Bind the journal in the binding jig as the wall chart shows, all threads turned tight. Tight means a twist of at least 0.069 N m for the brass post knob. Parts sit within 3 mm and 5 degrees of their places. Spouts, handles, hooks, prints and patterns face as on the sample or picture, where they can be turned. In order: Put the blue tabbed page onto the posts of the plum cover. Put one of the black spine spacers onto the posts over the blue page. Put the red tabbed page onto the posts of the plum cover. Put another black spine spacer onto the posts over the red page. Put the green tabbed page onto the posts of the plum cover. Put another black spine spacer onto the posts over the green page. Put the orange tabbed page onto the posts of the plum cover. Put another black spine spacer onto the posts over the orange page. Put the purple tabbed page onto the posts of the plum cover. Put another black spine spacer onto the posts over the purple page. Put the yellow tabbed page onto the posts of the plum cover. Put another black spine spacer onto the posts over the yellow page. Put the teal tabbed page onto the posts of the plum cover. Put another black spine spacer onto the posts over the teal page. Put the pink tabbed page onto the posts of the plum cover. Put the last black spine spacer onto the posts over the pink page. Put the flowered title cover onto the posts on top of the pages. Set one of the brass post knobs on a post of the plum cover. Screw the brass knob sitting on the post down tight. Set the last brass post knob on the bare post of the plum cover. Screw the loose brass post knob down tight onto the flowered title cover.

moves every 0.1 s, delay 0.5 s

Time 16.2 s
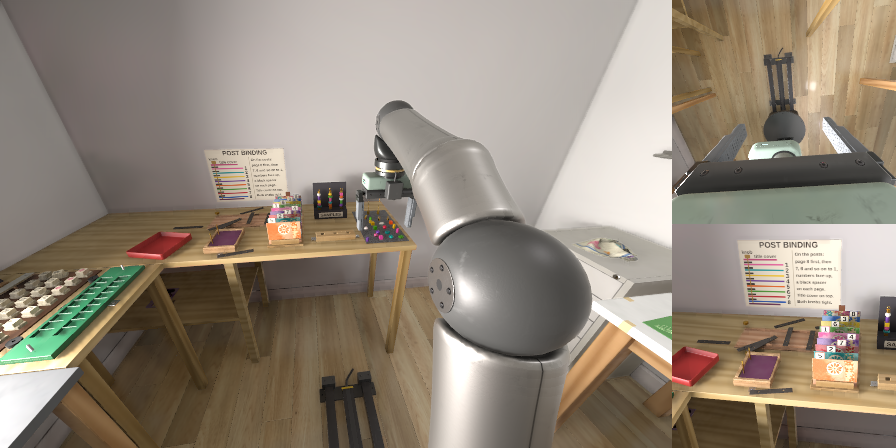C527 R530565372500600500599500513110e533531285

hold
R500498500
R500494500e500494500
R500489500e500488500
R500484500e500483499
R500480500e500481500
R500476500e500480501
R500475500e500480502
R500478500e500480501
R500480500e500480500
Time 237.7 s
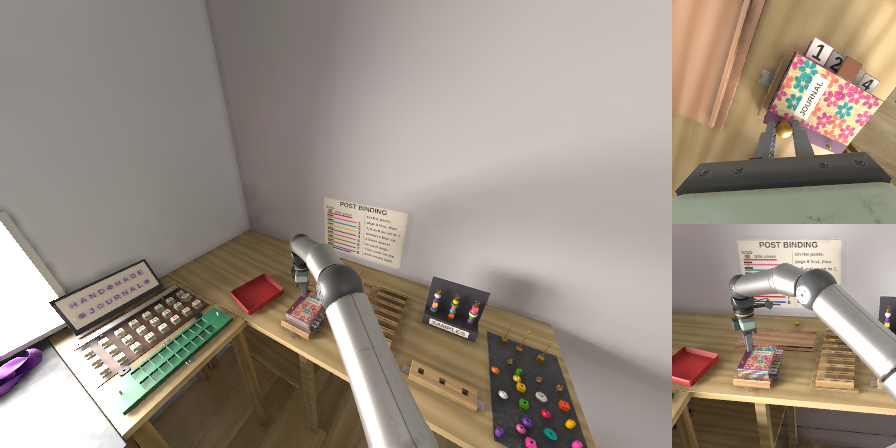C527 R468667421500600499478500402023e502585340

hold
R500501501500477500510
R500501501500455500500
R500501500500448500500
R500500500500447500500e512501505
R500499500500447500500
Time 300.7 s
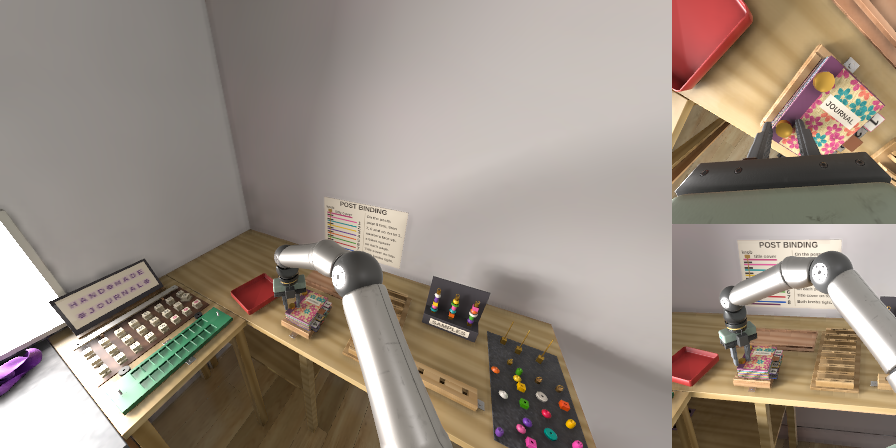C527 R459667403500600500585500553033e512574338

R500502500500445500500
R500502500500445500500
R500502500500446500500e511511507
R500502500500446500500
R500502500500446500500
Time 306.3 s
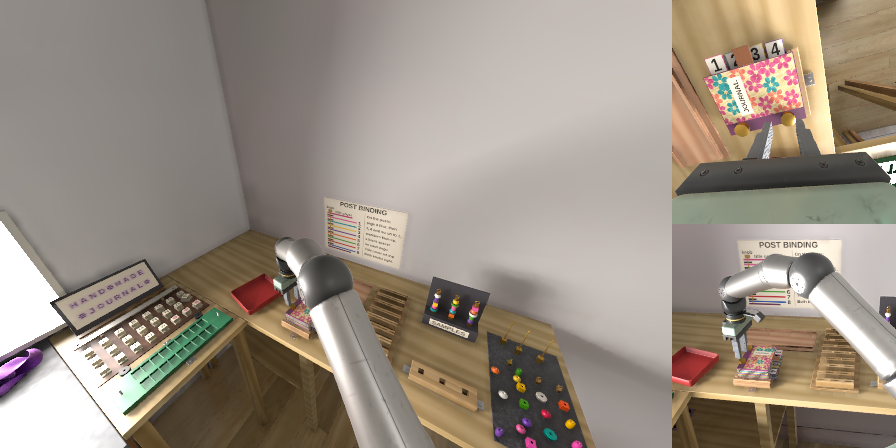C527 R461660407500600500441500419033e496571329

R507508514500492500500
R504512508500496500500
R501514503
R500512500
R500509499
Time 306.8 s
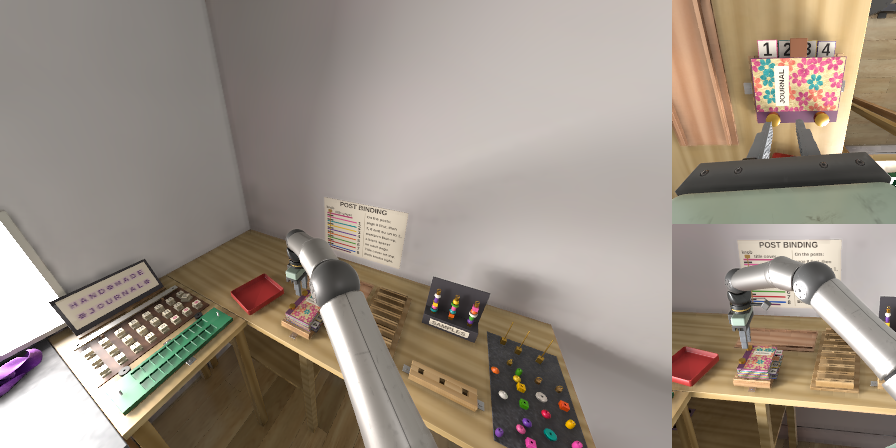C527 R467661419500600500462500407033e500580337

hold
hold
hold
R500501500500477500500
R500502500500454500500
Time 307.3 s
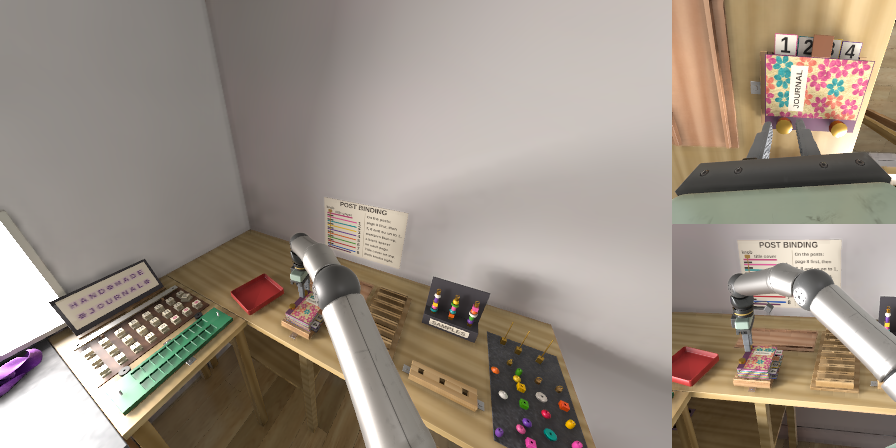C527 R469667421500600500466500406033e501584340

R500502500500446500500
R500501500500445500500
R500501500500445500500e512502505
R500501500500446500500
R500502500499446500500
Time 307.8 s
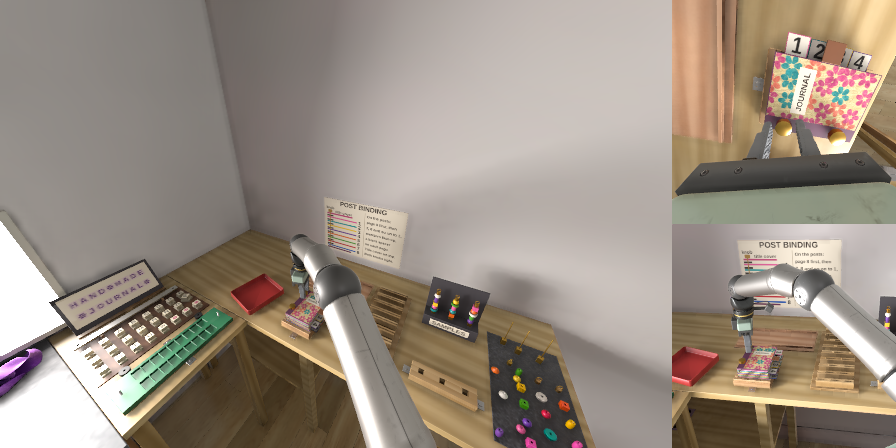C527 R468668421500600500499500400033e502585340

R500502500499445500500
R501502501500445500500
R500502500500446501500
R500502500500446500500
R500502501500453500486
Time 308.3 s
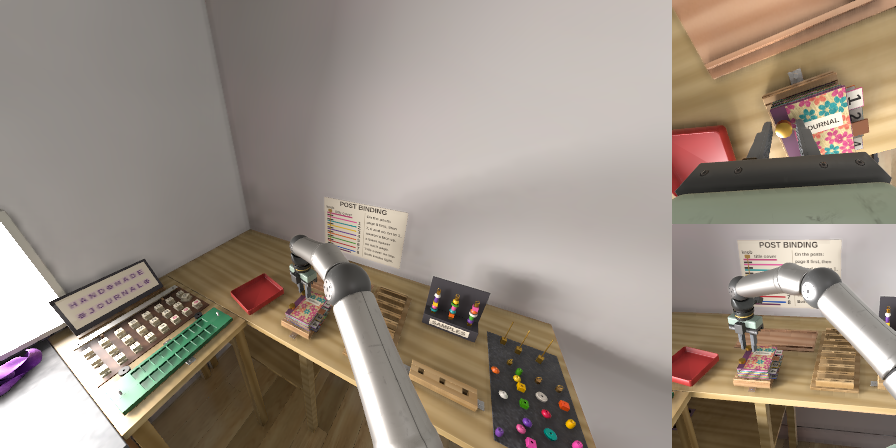C527 R468668420500600500586500449033e507585343

R500502501500491500500
R500502500500531500500
R500502499500550500500
R500502499500554500500e495498498
R500502499500555500495
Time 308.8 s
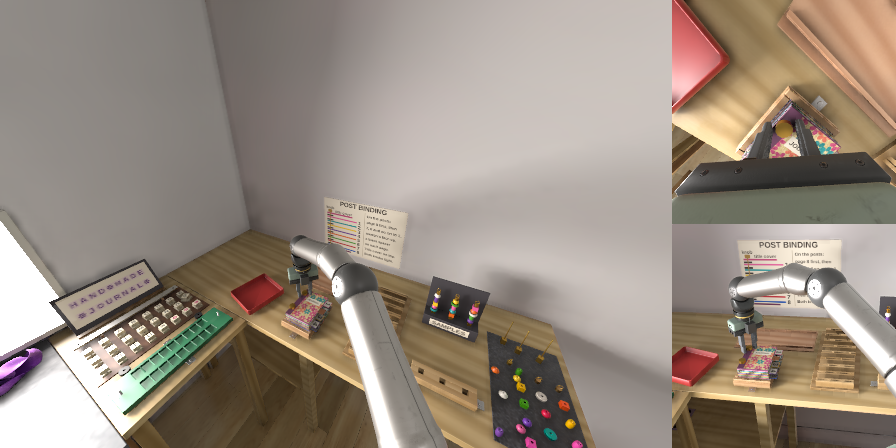C527 R468668421500600500589500545023e511587344

R500502500500555500500
R499502499500555500500
R499502499500555500500
R499502499500555501500
R499502499500554501500
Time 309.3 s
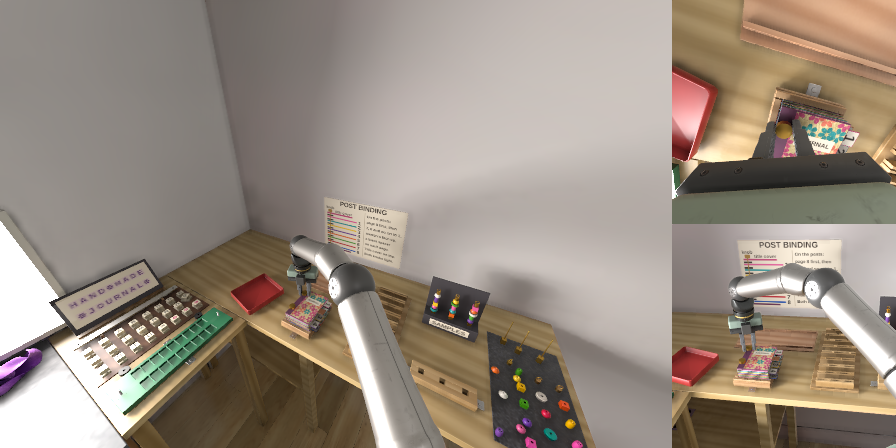C527 R469668421500600500590500457024e508586343

R499502500500555500500
R498502500500552500500
R498502500500537500500
R498502500500520500500
R498502501501509501500
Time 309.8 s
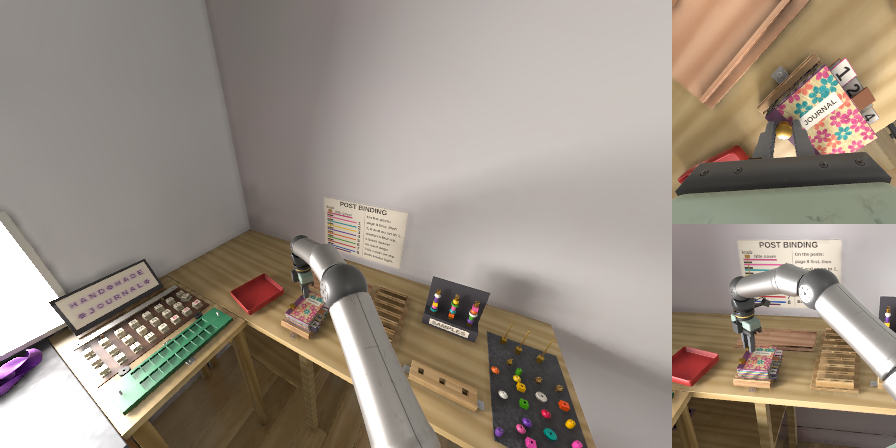C527 R469668421500600500512500401023e504585341

hold
hold
R498501501500510500504
R498500501500518500500
R498499501501519500500
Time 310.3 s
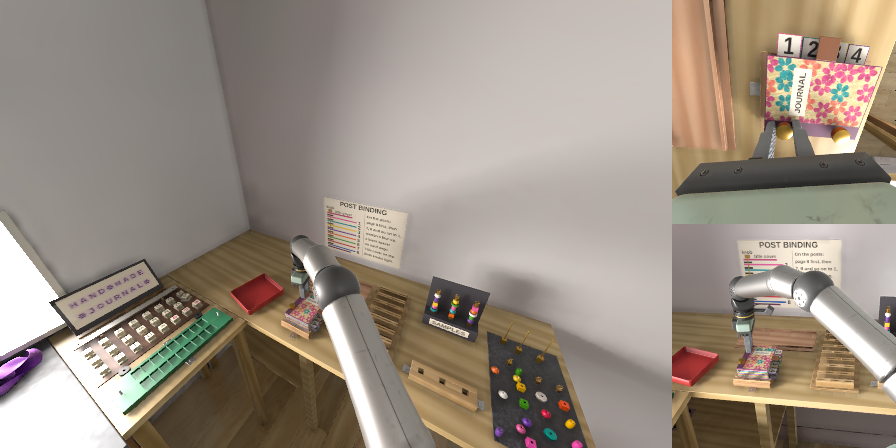C527 R469668421500600500467500405023e501585340

R499499501501517500510
R500499500500511501509
R500499500500506500500
hold
hold
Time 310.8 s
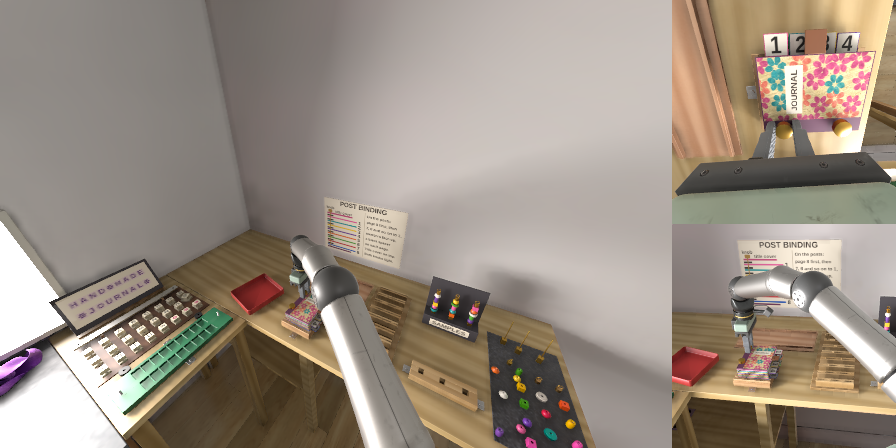C527 R469668421500600500450500414023e499585339

hold
hold
hold
R500496500
R500491499
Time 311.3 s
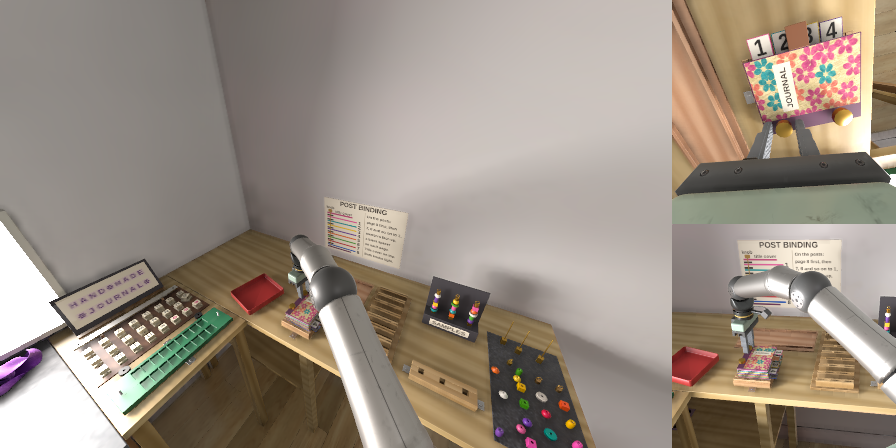C527 R468668421500600500440500420032e499585339

R502483499500497501500
R505476498500495501500
R509471495500492500500
R512471492500489500528
R516473491500488500500e515476491
R519474490499488499500e516477491
R520475489499488499500
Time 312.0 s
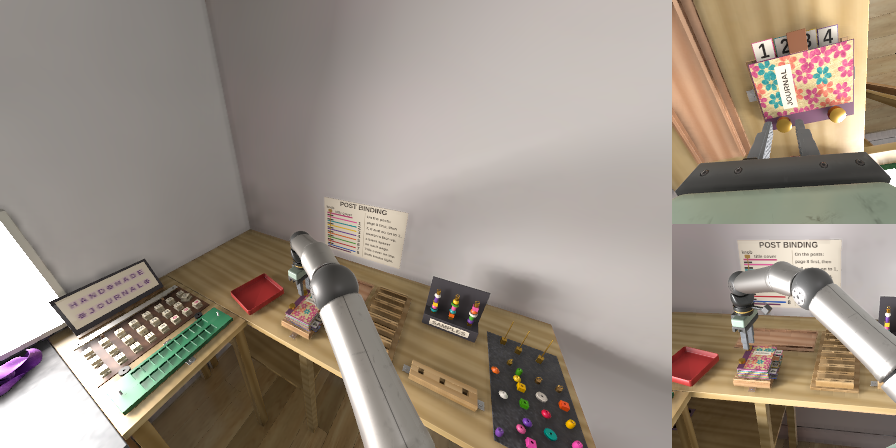C527 R469661420499600500443500418032e500581337

R521475488500488500500
R523476488500488500500
R521478489500488500500
R515484492500491500500
R510490495499495500500
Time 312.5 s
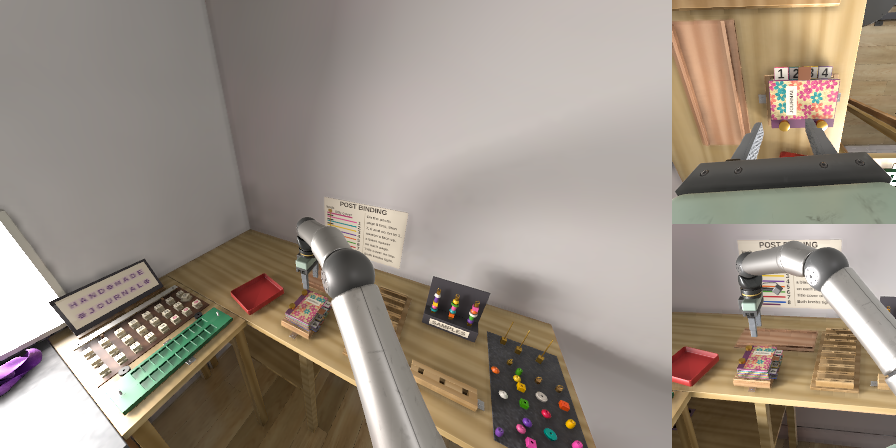C527 R478646415500600500463500407060e508567332

R504496498499498500500
hold
hold
R500500500
hold
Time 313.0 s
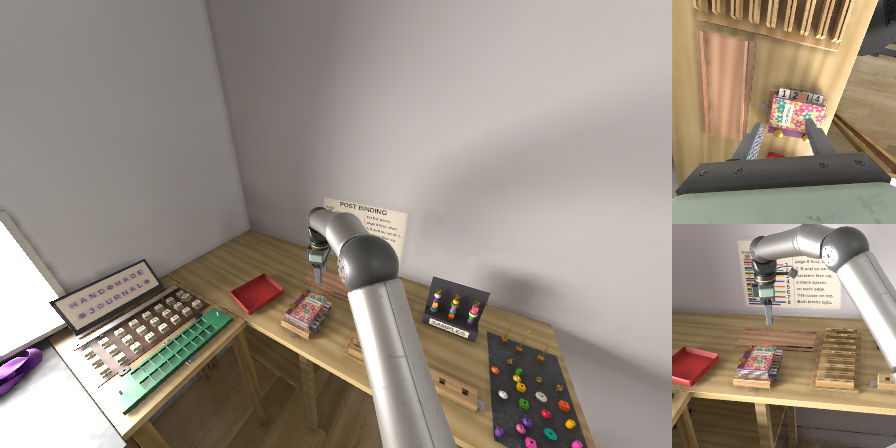C527 R488636410500600500481500402060e514558326

hold
hold
hold
hold
hold
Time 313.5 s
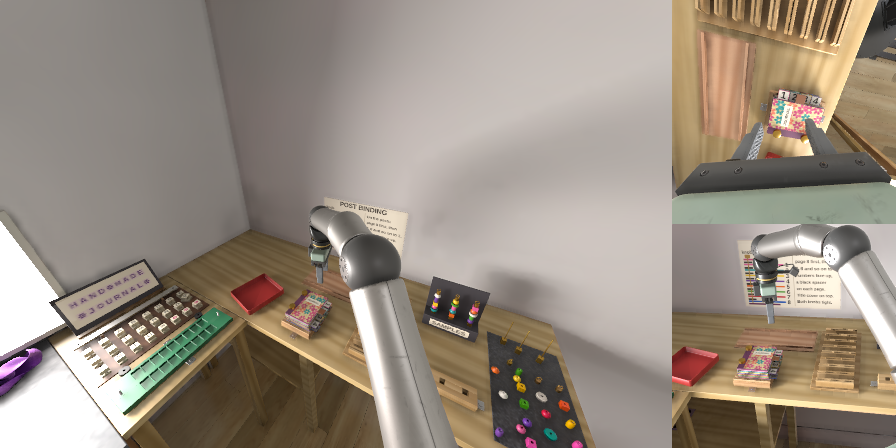C527 R488635410500600500481500402060e515557326

hold
hold
hold
hold
hold
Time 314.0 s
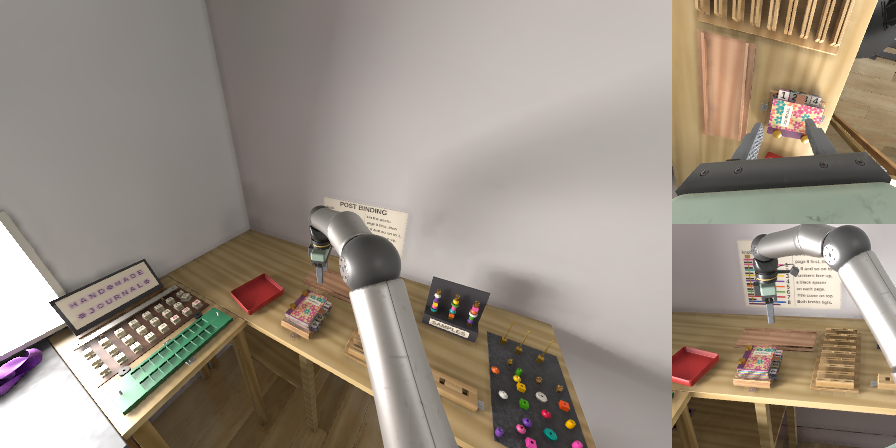C527 R488635410500600500481500402060e514558326

done
